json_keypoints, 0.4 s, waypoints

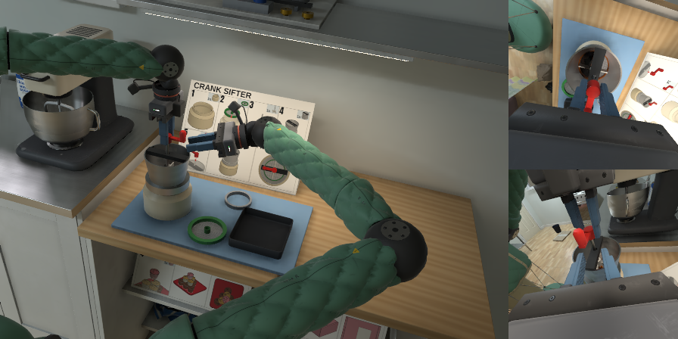R 758 -275 234, -3 97 -26, 100 3 0, 30. L 755 -208 248, 0 0 -100, 97 -25 0, 23. Camera -309 -424 872, 84 -2 -55, 4 -100 9
{"right": {"points": [762.3, -390.9, 264.6, 733.1, -275.8, 233.8, 783.3, -274.1, 233.6]}, "left": {"points": [755.2, -208.4, 368.3, 776.1, -213.4, 248.3, 734.4, -202.7, 248.3]}}

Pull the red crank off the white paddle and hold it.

{"right": {"points": [759.9, -325.5, 247.4, 730.7, -210.5, 216.6, 780.9, -208.7, 216.4]}, "left": {"points": [755.5, -208.4, 369.6, 765.2, -210.6, 249.6, 745.8, -205.6, 249.6]}}
